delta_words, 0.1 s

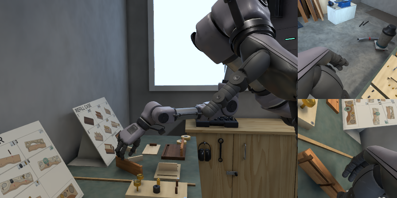R -103 368 1005, -29 90 32, -73 0 -68, 29, tips 15 25 124, 22 69 126, 5 69 125, -11 40 66, -27 38 59. L 126 73 291, -54 77 -35, -75 -25 61, 96, tips 15 12 123, 26 -105 124, 5 -106 125, -16 -106 122, -40 -102 103. Base. Camera 439, 0 13 99, 100 2 0

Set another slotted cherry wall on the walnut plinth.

R right 1 down 20 tipaway 0 open 1t500500500i500500500m500500500r500500500l500500499 L right 0 B500500500
